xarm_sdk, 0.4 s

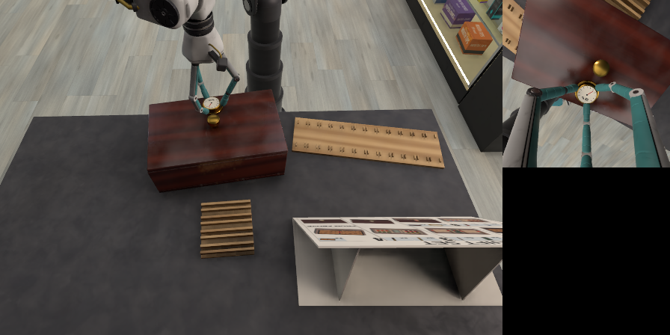R 265 -344 989, 0 0 -100, -49 -87 0, 40, tips 0 -25 200, 23 15 199, -23 14 199. Base. Camera 775 -543 1541, -45 27 -85, 54 84 -2
arm.set_servo_cartesian([264.7, -344.1, 989.4, 179.9, 0.0, -29.1])
arm.set_gripper_position(193)
arm.move_thumb(0.0, -24.7, 199.6)
arm.move_index(22.8, 14.8, 199.3)
arm.move_middle(-22.8, 14.2, 199.5)
base.move(0.0, 0.0, 0.0)

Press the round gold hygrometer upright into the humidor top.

arm.set_servo_cartesian([265.2, -343.8, 1002.2, 179.9, -0.1, -29.1])
arm.set_gripper_position(155)
arm.move_thumb(0.0, -24.0, 199.1)
arm.move_index(19.5, 11.0, 198.2)
arm.move_middle(-17.2, 11.9, 198.0)
